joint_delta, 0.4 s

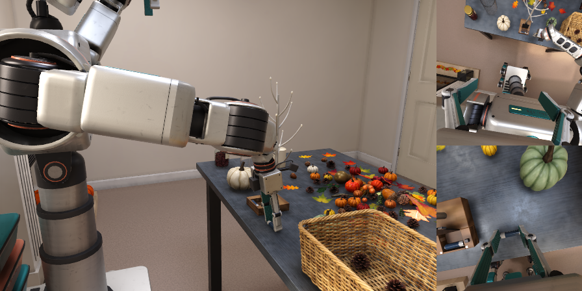R joints 79 13 -104 74 -129 80 -135, 623 -69 25, 18 0 -98, 0 -100 0, 49. L joints 148 28 -87 92 -96 150 -164, 310 145 652, 0 0 -100, 0 -100 0, 144. Torso joints 306. Camera 183 -908 528, 29 92 -27, 95 -30 -1

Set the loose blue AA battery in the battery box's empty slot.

R512501500512501509503494
